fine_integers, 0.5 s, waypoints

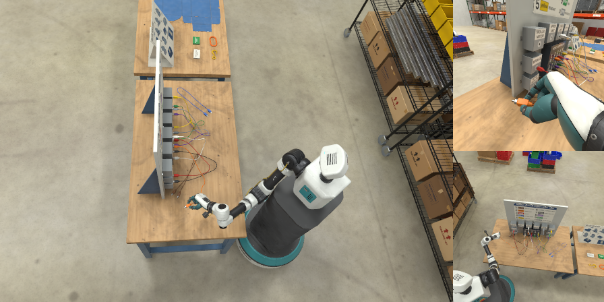R 548 -392 187, 52 -34 -79, -26 -94 23, 2, tips 16 35 124, 16 60 125, 6 45 63, -10 43 57, -22 42 51. Base. Camera 912 29 1968, -37 -28 -88, -76 64 12
54835,-39198,18692,27014,-2604,8349,214,1591,3537,12411,1583,6014,12513,614,4487,6340,-1047,4255,5659,-2208,4198,5146,0,0,0

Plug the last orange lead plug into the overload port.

51528,-35531,29048,24310,-6077,5958,11,1689,4923,11921,1797,4637,12017,607,4487,6329,-1064,4270,5627,-2170,4199,5146,-20,6,-1
